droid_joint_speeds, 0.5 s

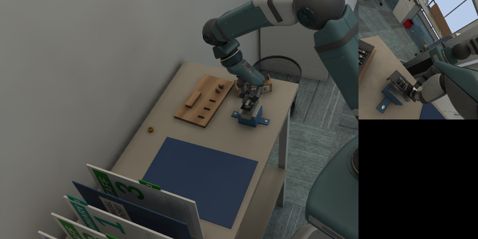R joints 0 30 99 87 159, 456 -2 95, -1 22 -98, -95 -29 -6, 1, tips 15 34 124, 16 56 126, 7 45 63. Torso joints 518. Base. Camera -109 666 1008, 55 -39 -74, -70 -69 -16

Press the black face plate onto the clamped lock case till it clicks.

[0.00, 0.06, -0.02, 0.01, 0.03, 1.00, 0.000, 0.000, 0.000, 0.000, 0.000, 0.000, 0.000, 0.000, 0.000, 0.000, 0.000, 0.000, 0.000]
